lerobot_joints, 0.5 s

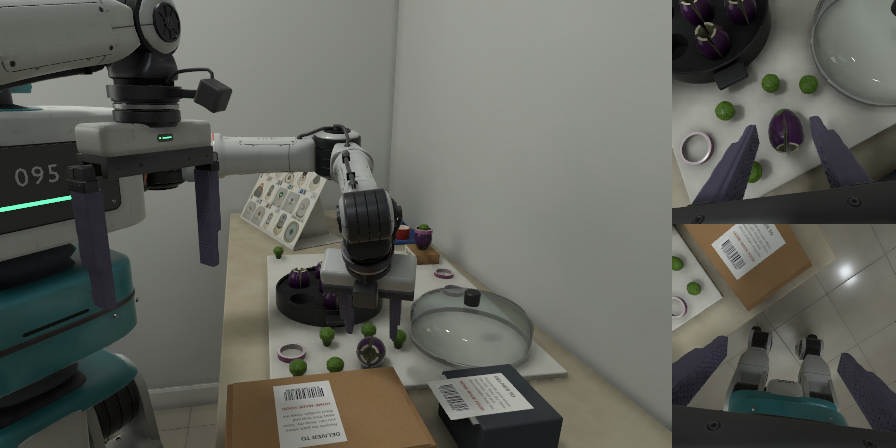R joints 109 5 -75 102 -68 102 -78, 302 41 257, 0 0 -100, 0 -100 0, 128. L joints 93 45 -99 101 83 -113 -15, 423 335 91, -17 48 -86, 94 34 0, 60. Torso joints 377. Base. Camera 707 -259 455, -49 82 -28, 85 52 2
{"right_j1.pos": 108.8, "right_j2.pos": 5.0, "right_j3.pos": -74.7, "right_j4.pos": 101.7, "right_j5.pos": -67.7, "right_j6.pos": 101.9, "right_j7.pos": -78.5, "right_grip.pos": 100, "left_j1.pos": 92.8, "left_j2.pos": 44.9, "left_j3.pos": -98.8, "left_j4.pos": 100.7, "left_j5.pos": 82.8, "left_j6.pos": -112.5, "left_j7.pos": -15.4, "left_grip.pos": 47, "t1.pos": 377.3, "forward.pos": 0.0, "left.pos": 0.0, "turn_left.pos": 0.0}

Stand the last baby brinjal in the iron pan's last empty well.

{"right_j1.pos": 108.8, "right_j2.pos": 5.0, "right_j3.pos": -74.8, "right_j4.pos": 101.7, "right_j5.pos": -67.8, "right_j6.pos": 101.8, "right_j7.pos": -78.5, "right_grip.pos": 100, "left_j1.pos": 94.5, "left_j2.pos": 44.3, "left_j3.pos": -106.3, "left_j4.pos": 100.3, "left_j5.pos": 83.4, "left_j6.pos": -105.5, "left_j7.pos": -15.0, "left_grip.pos": 47, "t1.pos": 377.5, "forward.pos": 0.0, "left.pos": 0.0, "turn_left.pos": 0.0}
